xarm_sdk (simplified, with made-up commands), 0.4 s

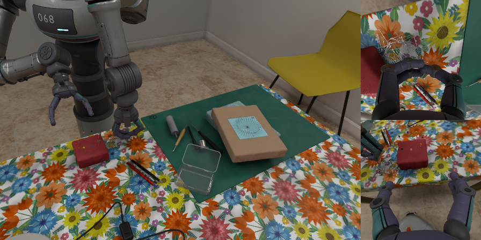R 288 100 54, 66 49 -57, 60 -80 1, 79, tips 0 -46 96, 8 45 97, -8 45 97. L 293 244 19, -1 0 -100, -40 92 0, 0, tips 0 4 83, 8 -1 83, -8 0 84. Camera 732 415 471, -76 -7 -64, -15 99 7
right.set_servo_cartesian([288.3, 99.7, 53.7, 179.4, -55.2, 37.1])
right.set_gripper_position(808)
right.move_thumb(0.0, -45.5, 96.0)
right.move_index(7.6, 44.9, 96.7)
right.move_middle(-7.6, 44.9, 96.7)
left.set_servo_cartesian([293.0, 244.4, 19.1, 179.9, -0.4, -156.7])
left.set_gripper_position(0)
left.move_thumb(0.0, 4.1, 83.0)
left.move_index(7.6, -1.3, 83.0)
left.move_middle(-7.6, -0.4, 83.5)

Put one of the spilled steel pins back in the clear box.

right.set_servo_cartesian([291.0, 107.0, 52.4, 179.4, -55.2, 36.1])
right.set_gripper_position(821)
right.move_thumb(0.0, -46.5, 96.0)
right.move_index(7.6, 45.9, 96.7)
right.move_middle(-7.6, 45.9, 96.7)
left.set_servo_cartesian([293.0, 246.7, 23.8, 179.9, -0.4, -157.2])
left.move_thumb(0.0, 0.1, 80.0)
left.move_index(7.6, 1.7, 82.0)
left.move_middle(-7.6, 2.6, 81.5)
